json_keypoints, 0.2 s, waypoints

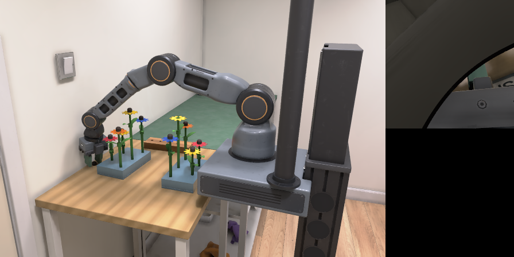R 674 48 18, 19 -8 -98, -40 -92 0, 32. Base. Camera -130 997 544, 36 -88 -31, -93 -38 1
{"arm": {"points": [650.2, 58.4, 135.4, 683.9, 72.2, 18.1, 663.3, 24.6, 18.1]}, "base": [0.0, 0.0, 0.000]}

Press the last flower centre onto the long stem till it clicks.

{"arm": {"points": [650.2, 58.4, 135.4, 677.5, 57.6, 18.2, 669.6, 39.3, 18.1]}}
